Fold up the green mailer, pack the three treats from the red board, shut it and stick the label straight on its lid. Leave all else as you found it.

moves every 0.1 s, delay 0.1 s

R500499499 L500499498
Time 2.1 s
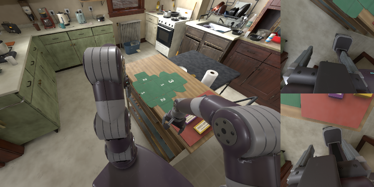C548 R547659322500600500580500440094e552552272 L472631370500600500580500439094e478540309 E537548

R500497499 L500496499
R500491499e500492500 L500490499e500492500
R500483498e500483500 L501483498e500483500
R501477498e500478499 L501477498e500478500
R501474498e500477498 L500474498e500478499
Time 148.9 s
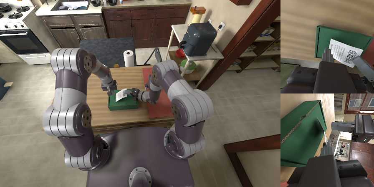C558 R474671359417536543459409497000e525582323 L452677356500600500600500508000e451561315 E494558

R505509499 L506525499
R501505499 L503519499
R497502499500500500514 L502514498
L501508498
hold
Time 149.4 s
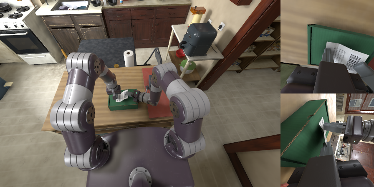C558 R474673359417536543459409496014e525585325 L453684356500600501600500508000e453568319 E494558

hold
R502499499
R514497494
R527495488
R539492488e531491503 Le500504502
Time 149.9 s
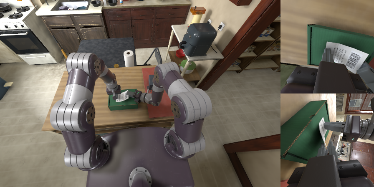C558 R480672356418536543458409497014e530583325 L453684356500600501600500508000e453568320 E494558

R545488490e540488502 Le500504501
R548485493e545486498 Le500504501
R547485495 L500503498
R539487496500500500500 L500498498
R528490497 L502492498
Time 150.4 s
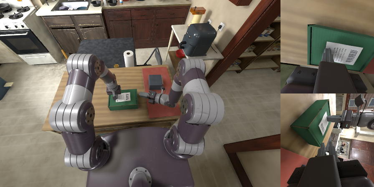C558 R505666352418536544458409497014e552577323 L453684356500600500600500508000e452568318 E494558

R515494498 L516491500
L528495501
L521505501
L507512500
L500510499
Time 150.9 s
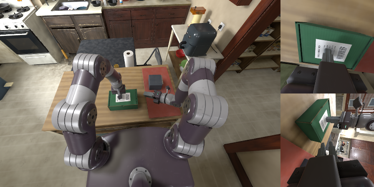C558 R508665352418536544458409497014e555575322 L461685357500600500600500508000e457569319 E494558

L499504498
L499498498
L501492499
L514491501
L526496500
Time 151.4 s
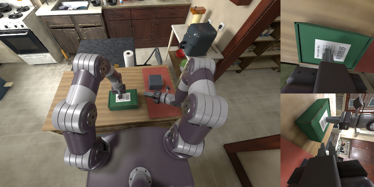C558 R508665352418536543458409497014e556575321 L464683357500600500600500508000e459567317 E494558

L520505499
L507512499
L500509499
L499504499
L499498499
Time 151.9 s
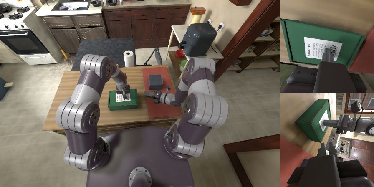C558 R508665352418536543458409497014e555576322 L469685358500600501600500508000e462570319 E494558

L501492499
L514491500
L525496500
L518505500
L506512500
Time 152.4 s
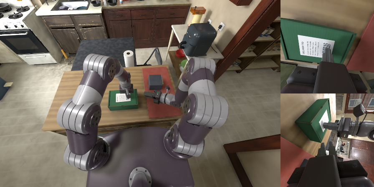C558 R508665352418536543458409497014e555575322 L476684358500600500600500508000e466570318 E494558

L500509499
L499503499
L498492499
L494479499500500499500
L481472497502500498500
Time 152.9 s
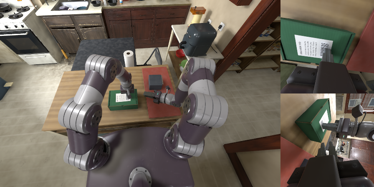C558 R508665352418536543458409497014e555576321 L476681357501600501600499508000e465567316 E494558

L468474494503500497500
L461478494504500496500
R499499499 L461483495504500495500
L475491496
L491497498
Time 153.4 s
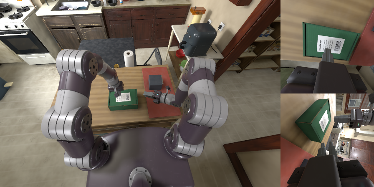C558 R508665352418536543458409497014e556575322 L459671356508599507599492507000e453558310 E494558

hold
hold
L483492497502500498500
L464486495504501496500
L456484493504501495500
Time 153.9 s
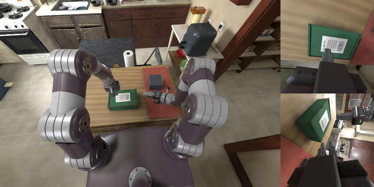C558 R508665352418536543458409497014e555575321 L451668355510599510599489507000e447556307 E494558

L458484494504500496500
L466487495504500497500
L476490496503500498500
L487494497501500499500
hold
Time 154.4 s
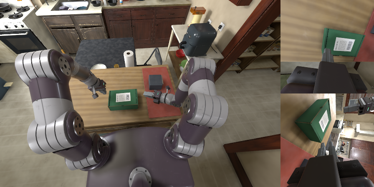C558 R508665352418536543458409497014e556576322 L436661353516597515598483506000e439552301 E494558

hold
hold
R500499499500500500540 L500499499500500500540
R500499499500500500540 L500499499500500500540
R500499499500500500540 L500499499500500500540
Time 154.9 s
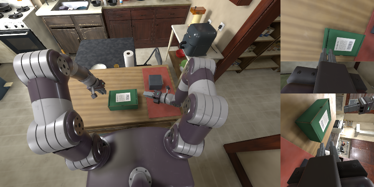C558 R508665352418536543458409497050e556575322 L436661353516598515598483506039e438552301 E494558

R500499499500500500520 L500499499500500500540
L500500499500500500531
hold
hold
hold
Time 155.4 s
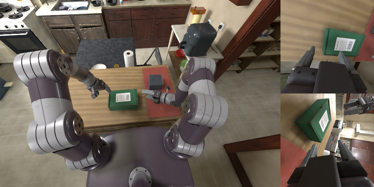C558 R508665352418537543458409497070e556575322 L436662353516598515598483506080e438553301 E494558

hold
hold
hold
hold
hold
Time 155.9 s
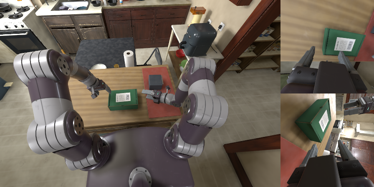C558 R508665352418537543458409497070e556575322 L436662353516598515598483506080e438553301 E494558

hold
hold
hold
hold
hold
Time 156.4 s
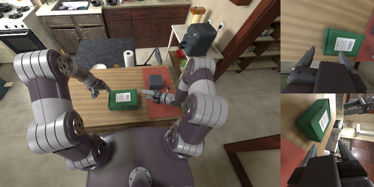C558 R508665352418537543458409497070e556575322 L436662353516598515598483506080e438553301 E494558

done
